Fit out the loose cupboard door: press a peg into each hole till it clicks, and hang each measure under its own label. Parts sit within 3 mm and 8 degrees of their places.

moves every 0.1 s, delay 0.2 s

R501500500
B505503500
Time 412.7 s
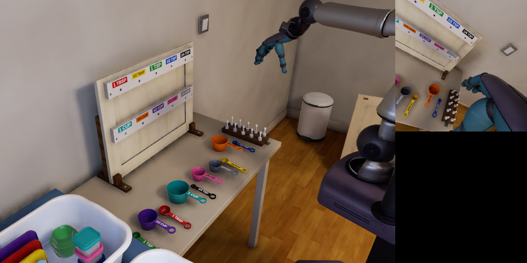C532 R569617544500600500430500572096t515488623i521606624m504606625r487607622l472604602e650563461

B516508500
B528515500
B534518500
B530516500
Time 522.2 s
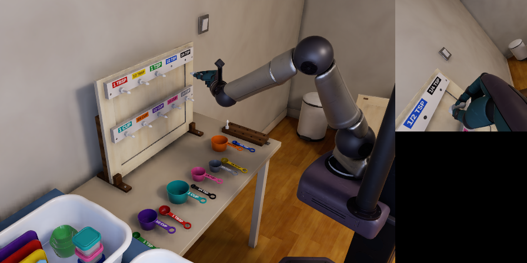C532 R504634566422511561562500579000t516537625i516555626m506544565r490542558l478541553e576580462

R494499504
hold
hold
hold
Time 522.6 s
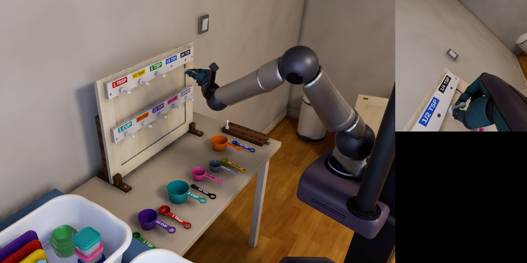C532 R497633568421501561561500579000t516537625i517555626m506544567r490542559l479540554e569585461

hold
R496499504
R491499508
R484499513
R481500516499500500500
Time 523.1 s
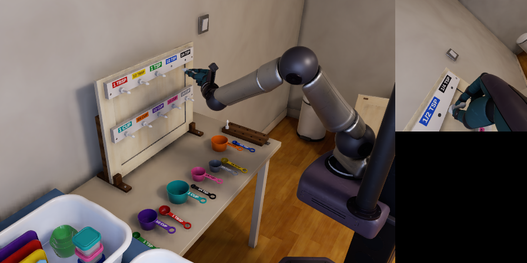C532 R497633568421500561561500579000t516537625i517555626m506544567r490542559l479540554e569585462

R481499516
R482499515
R485499512
R487499510
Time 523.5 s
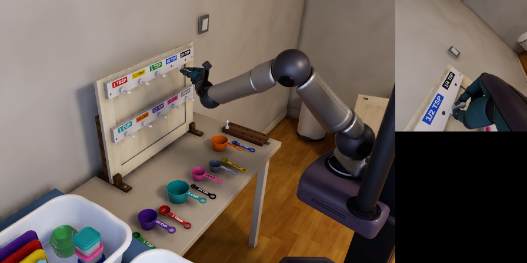C532 R491633573421501561561500579000t516537625i517555626m506544567r490542559l479540554e565588465

R490499508
R492499507
R492499507
R492499506
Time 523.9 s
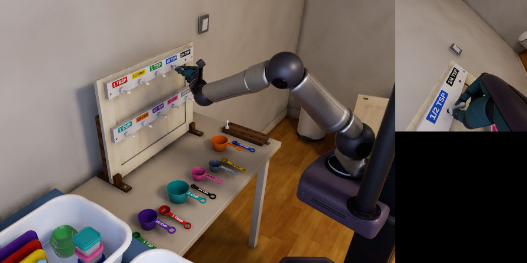C532 R486633576421501561561501579000t516537625i517555626m506544567r490542559l479540554e562591468

R491499507500500500500r500500501
R492499507t501507498i501493498
R490499508i501492498m500500499r500500499l500501499
R489500509t501509497i501491497m500500498r500501498
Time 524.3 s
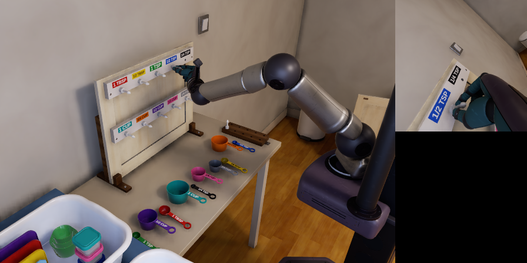C532 R484633578421501561561501579000t515537625i517555626m506544567r490542560l479540554e561593469

R491500507i502489496m500500497r500501497l500501498
R492500506t501510497i502488496l500501498
R495500504m500501498r500501498
R499500501e499501496
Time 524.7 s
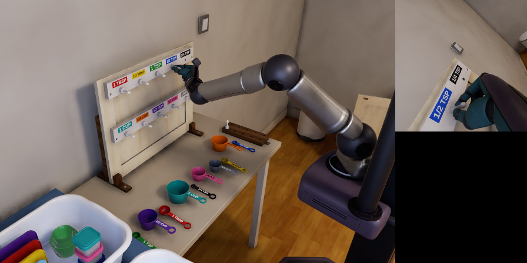C532 R483633578421501561561500579000t515537624i516554626m506544565r490542558l478541553e560594471

R501500500
R503500499
hold
hold
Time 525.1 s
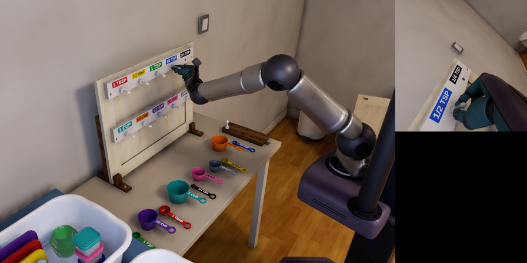C532 R483633578421501561561500579000t515537624i516554626m506545563r490543556l478542551e560594470

R502499499
hold
Ri502489496m500500499
Rt500507498i501492497
Rt500505499i500495498m500499501r500499501l501499501
Rm500499503r500499502l501499502
Rt500502499i500497499m500500501r500500501l500500501
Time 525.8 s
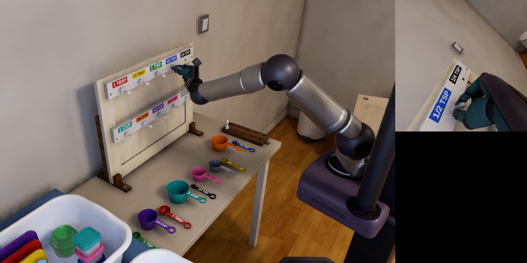C532 R483633578421501561561500579000t515537624i516554626m506545563r490543556l478542551e560593469

R503499499t500500499i500499500m500501499r500501499l500501499
R505499498t500498500i500501500m500500498
R506499497t500496500i500503500m500500499l500500499
R513499492t500491500i499510499m500500502r500499502l500499501
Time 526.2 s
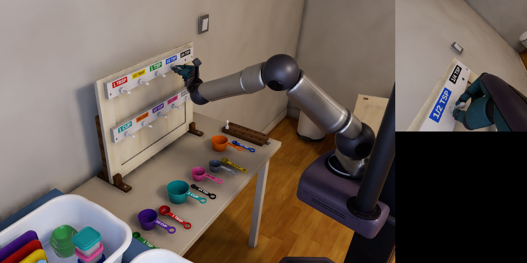C532 R483633578421501561561500579000t515536624i516556626m506545564r490543557l478542552e560593469

R523499484t500493500i499510499m500500502r500498504l500498503
R535501479498500497500t500497500i499506499m500499507r499500504l501497504
R543504479494500492500m500499504r499500504l501499505
R545509487490501487500m500498505r500500503
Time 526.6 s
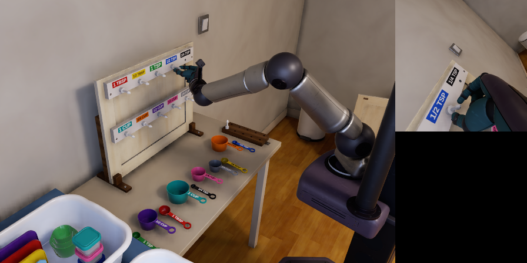C532 R487633575421501561561500579011t515529624i515564625m507545565r490542560l478540554e562591467

R544516497487501483500m500499504l500500503
R541523508485500481500r500500502
R540529517484500480500r500500502l500500502e520484514
R539534524484500479500m500501502
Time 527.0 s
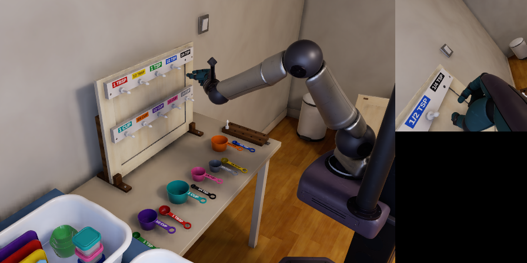C532 R499636571422515561562500579009t515529624i515565625m507543571r490542563l479539558e572582465

R538538530483500479500r500499501
R537541534483499479500
R537544537483499479500r500499501
R536545539484499479500r500499501
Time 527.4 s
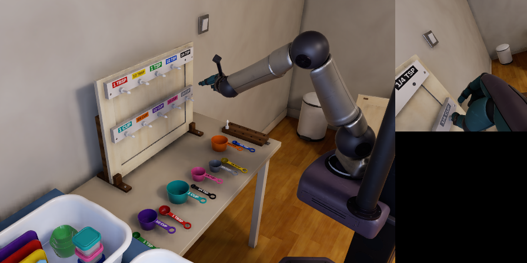C532 R513649578430545555562500579010t515529624i515565625m507543574r490541565l478539560e577578470

R535547541484499479500
R533548541484499479500
R532548541484499479500
R530548540484498479500
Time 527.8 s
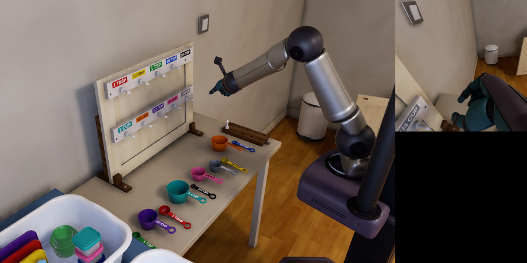C532 R524665590443569545561500579010t515529624i515565625m507543574r490540566l478539560e578578484

R528547538484498479500
R525547536483498479500
R522546533483499478500e501533556
R520544529484499478500e497538551
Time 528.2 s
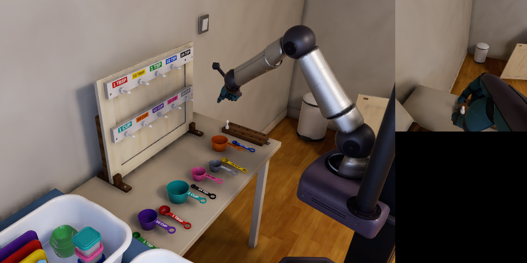C532 R533681602460586531560500580010t515529624i515565625m507543574r490540566l478539560e579583503

R516543525484498478500e494542546
R513543521484498479500e491546542
R510544518485498480500
R507545513487499483500
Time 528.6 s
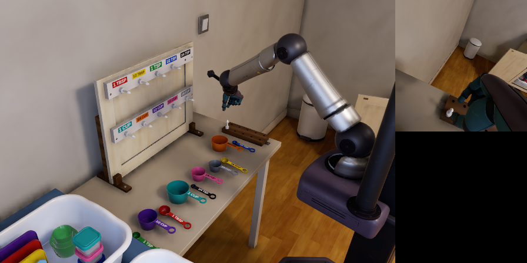C532 R540695611482597514559500580010t515529624i515565625m507543574r490540566l478539560e579593520

R504544507492499489500
R503542503
R502540501
R501533500500500499500
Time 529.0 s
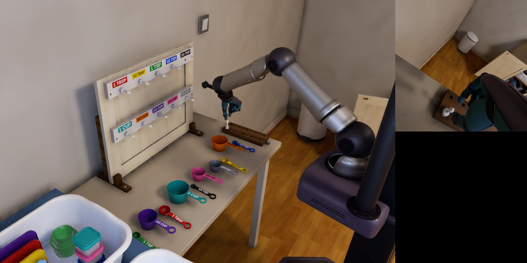C532 R542709615499600500558500581010t515529624i515565625m507543574r490540566l478539560e576608531

R501522500
hold
hold
hold
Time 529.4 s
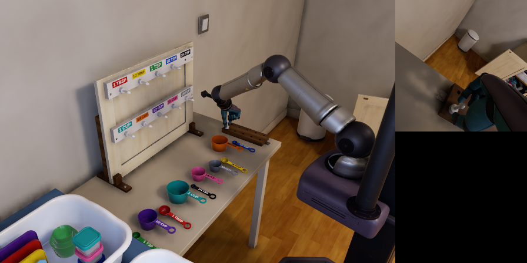C532 R542719615500600500558500581010t515529624i515565625m507543574r490540566l478539560e574616534

hold
Rt500505500i500496500
hold
Rt500505500i500496500
Rt500505500i500496500
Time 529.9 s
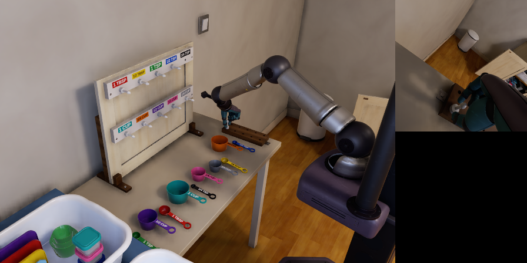C532 R542720615500600500558500581006t515532624i515563625m507543574r490540566l478539560e573616534

Rt500504500i500496500
Rt500504500i500496500
Rt500505500i500495500
Rt500502500
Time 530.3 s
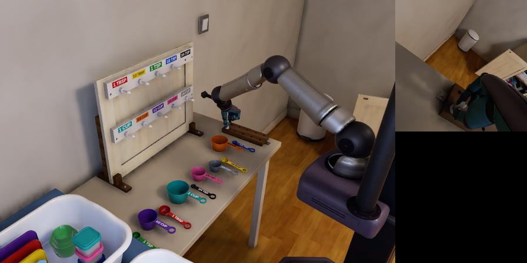C532 R542720615500600500558500581000t515537625i516558625m507544574r490540566l478539560e573616534

Rt500503499i500498499
Rt501507497i501494497m500500499r500500498l500500499
R501500499t502512496i502490496m500500497r500500497l501500497
Rt501511496r500500497
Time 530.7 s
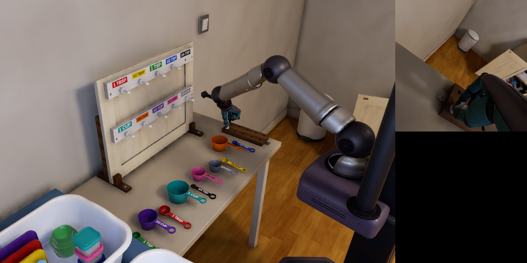C532 R542720615500600500558500581000t515538625i516557626m507544574r490540566l478539560e573616534

R501497499t501510497m500500497r500500497l501501497
R501485500m500500497r500500497
R501471500500500501500m500500497r500500497l500500498e504483494
R501457499502500503500m500500497r500500497l500500498
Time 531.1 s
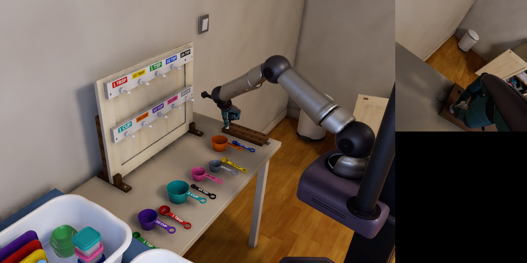C532 R542719615500600500558500581000t515539624i516556625m507544570r490540562l479540556e573616534

R501450496504501506500
R500448491508502510500m500500497r500501497l500501498
R498447486512502515500
R497447481515502518500m500500497l500501498e512450460
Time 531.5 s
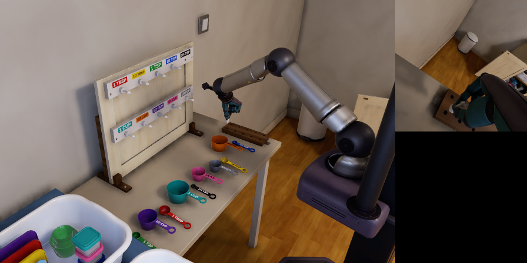C532 R542707615496600503559500581000t515539624i516556625m507544567r490540559l479540554e576609531

R495447477516502520500e510451453
R494447473516502521500m500501498r499501499
R492446471516502521500
R491446469516502521500
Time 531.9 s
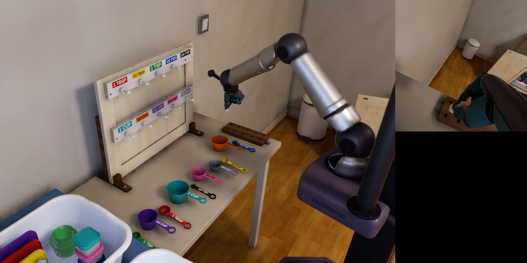C532 R540691610478596519561498580000t515539624i516556625m507544564r490541557l478541552e579593520

R489446468517501521500r500502499l500501499
R488446467517501521500
R487447467516501521500e503480442
R487448468516501522500e502485444
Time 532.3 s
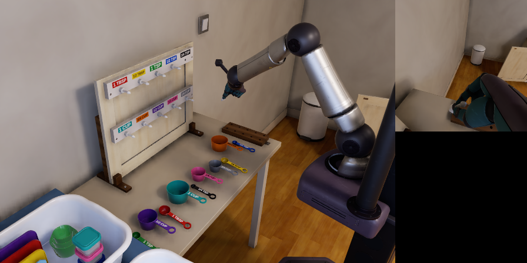C532 R536673601458584536562498578000t515539624i516556625m507545563r490543556l478542551e582581503

R486450470516500522500e502489448
R485453472516500522500e503493455
R484456475516499522500e503495463
R483459478516499522500e503497473
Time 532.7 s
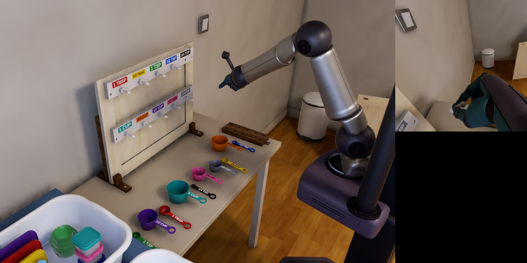C532 R531656592442564549563498578000t515539624i516556625m507545563r490543556l478542551e583575485

R482463482517499522500
R481467486517499522500
R480471489517499523500
R478476494516498523500
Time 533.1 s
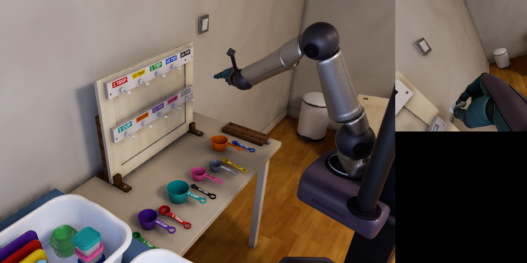C532 R525643586429540558563498578000t515539624i516556625m507545563r490543556l478542551e584573475

R476481499515497522500t502506498i501494498
R474487507513497519500t501504499i500496499m500500501r500499501l501499501
R474492512510498514500m500499503r500499503l501498502
R481496511506499509500r500499503l501498503
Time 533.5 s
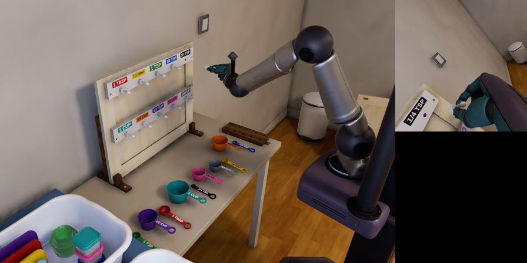C532 R517635584422512561562499579000t515539624i516556625m507545563r490543556l478542551e581575475

Rm499499503
hold
R500499500
hold
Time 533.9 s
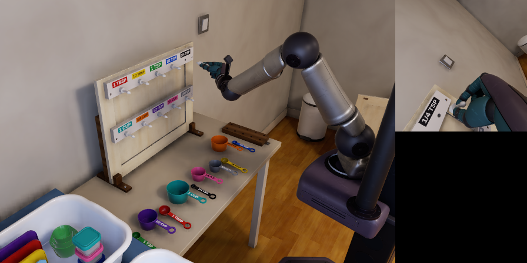C532 R511633587421500561561500579000t515539625i516557626m506544567r490542559l479540554e574580477

hold
R495499504r500499501l500500501
R490499508
R483500512
R480500514
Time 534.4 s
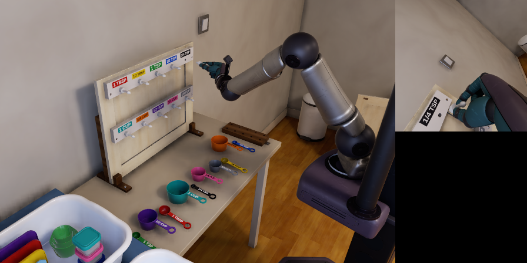C532 R510633587421500561561500579000t515539625i516557626m506544567r490542559l479540554e573581478

R479500515
R481500514
R484499512
R488499510
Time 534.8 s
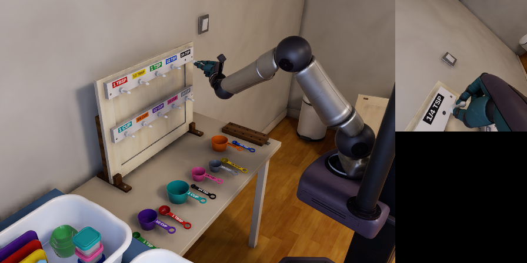C532 R504633591421500561561500579000t515539625i516557626m506544567r490541560l478540555e569584480

R490499508
R491499507
R492499506e492509502
R493499506
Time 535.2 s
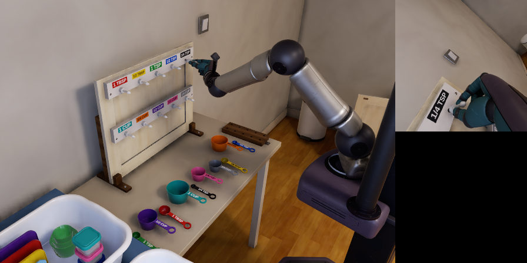C532 R499633595421500561561500579000t515539625i516557626m506544567r490541560l478540555e566587482

R491499507i501494498
R490500508t500506498i501493498r500501499l501500499
R489499508t501507498m500501499r500501498l500501498
R488499509t501508497i501492497m500501498
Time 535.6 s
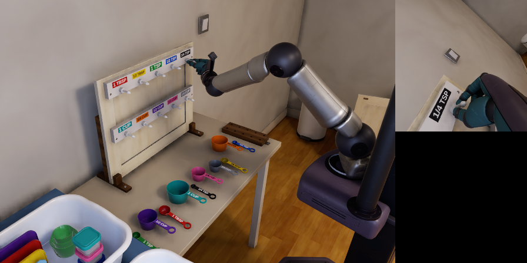C532 R497633596421500561561500579000t515539624i516557625m506544567r490541560l478540555e564590483

R489500509499500500500t501509497i501491497m500500497r500501498l500501498
R491500506i502491497m500500497r500501498
R495500504m500501498
R498500501
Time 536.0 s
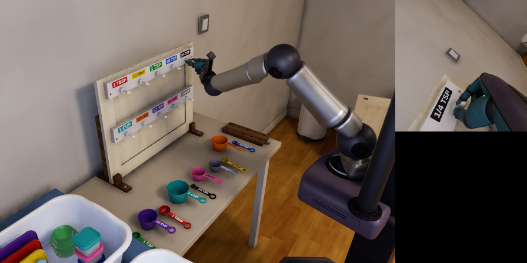C532 R496633597421500561561500579000t514539624i516556625m506544565r490542558l478541553e563591484

R501500500
R502500499
R502499499
R502499499
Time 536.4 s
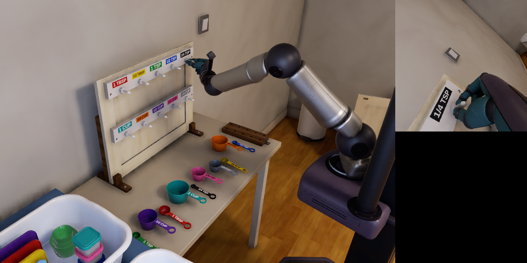C532 R496633597421500561561501579000t515539624i517556625m506545563r490543557l478541552e564590484

Rm500500499r499500499l500501499
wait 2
R502499499t500505499i500495499
R503499499t500499500i500499500m500500501r501500501l500499501
R505499497t500498500i500502500
R508499496t500496500i500504500
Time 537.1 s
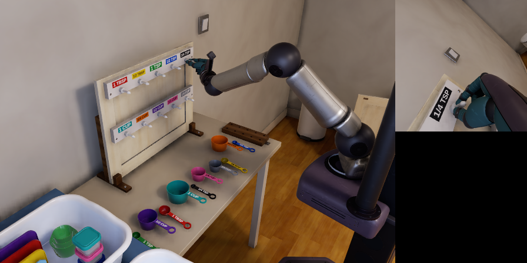C532 R496633597421501561561501579000t515539624i517557626m506545563r489543556l478542551e564590483

R513499492t500489500i499510499m500500502r500499502l501500501
R517499489i499510499m500497504l501498503
R522499485t500492500i499506500m500499504r500498506l500499502
R526499483m500498505l501498504
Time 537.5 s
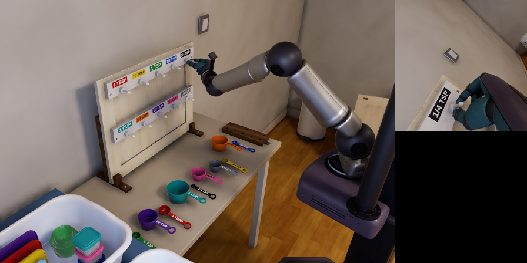C532 R498633596421501561561501579004t515534624i516562626m506545564r490542557l478541552e565588482

R525500484m500498504l501498503
R522500486m500499504r500500502l501498503
R514499491r500500502l500500502
R508499495
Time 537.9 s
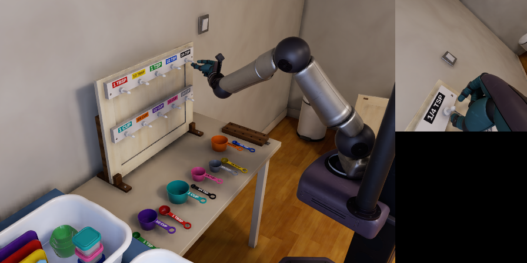C532 R505633591421501561561501579013t515527624i516568626m506542570r491540563l479539556e570584480

Rm500501502r500500502
Rl500500501
Rl500500501
Rm500501501
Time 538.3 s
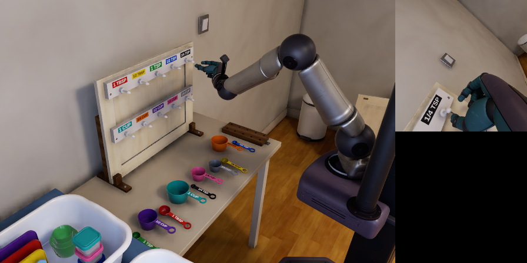C532 R508633589421501561561501579014t515526624i516568626m506543573r491540565l479539558e572582479

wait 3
R502499501
hold
hold
Rt500499500i500501500m500500501
Rt500491502i500511502m499501512
Rt500477502i502523501m498509532
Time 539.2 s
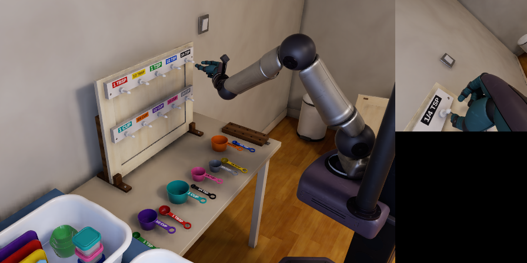C532 R508633589421501561561501579014t515526624i516568626m506544574r491540566l478539559e572582479

Rt500468499i505530499m498538546
Rt500471497i505525497m500560537
Ri506516497m502548518
Rm502529502
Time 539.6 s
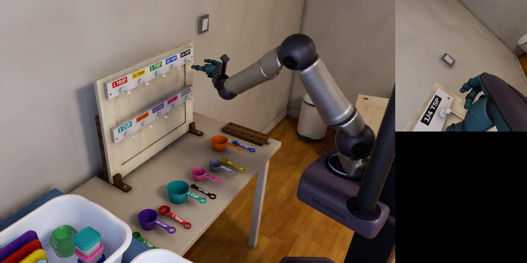C532 R508633589421501561561501579065t515500626i519595627m504565617r491540566l478539559e572582479

Rm501510499
Ri501500500
hold
R502495499502498498500t500516501i500488501m500488500e499500497
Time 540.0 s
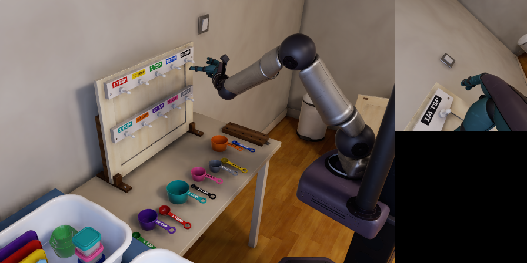C532 R508633589421501561561501579096t515488623i524606624m506606625r491540566l478539559e572582479

R502488497506494496500
R503484494509490493500t500514500i500487500m500488500
R503485491512486490500t500512500i500489500m500488500
R502489487513484489500t500515500i500488500m500488500
R501494484514483488500t500515500i500488500m500488500
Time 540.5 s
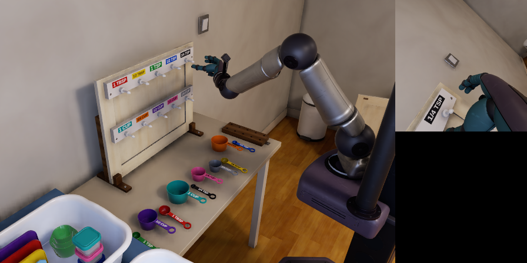C532 R508631588418501557557495582075t515504624i523593625m506594625r491540566l478539559e573581478

R500499481514482488500t500512500i500488500m500488500
R500502478514481488500t500509500i500488500m500488500
R500506476514481488500t500506500i500490500m500488500
R500508474514481488500t501511498i500494499m500494499r499500499l501501500
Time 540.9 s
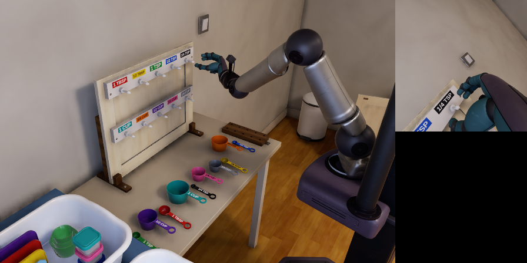C532 R508628583410505543540476588043t515520624i524578625m506579625r491540566l478539559e576579479

R499511471514481488500t500502500i500497500m500496500r499500500
R499512470514481488500t501514496i499491498m500492497r500500499
R498514468514481488500t500497500i500501500m501500500r500500501l500500501
R498516467514481488500t500496501i500501501m500501501
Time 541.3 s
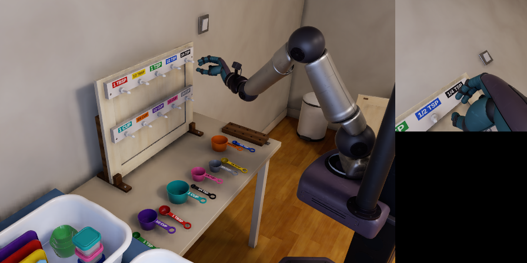C532 R507631575404512525518458589023t515530623i523568625m506568625r490540566l479539559e578578481

R498518466514481488500i501504501e493505501
R498519465514481488500t500496501
R498521464513481488500
R497522462513481488500
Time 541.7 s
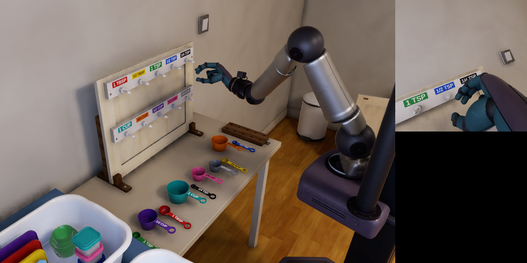C532 R506636564403523508494444583024t515528624i523567625m506567625r490540567l479539560e578578482

R498523462513481489500
R497523461514481489500
R497524461514481489500
R497525460514481489500e488508494
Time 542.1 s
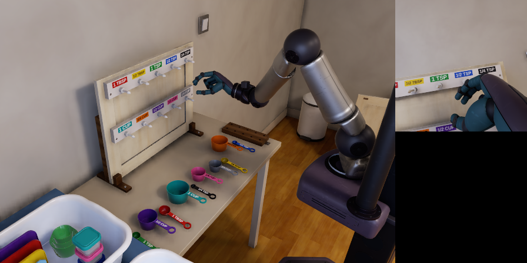C532 R504643552407535493470436570026t515526624i524567625m506567626r490540567l479539560e575580482

R497526461513481489500e488509493
R497527461513480488500e488509492
R497527461513480488500e489509491
R497527461514480489500
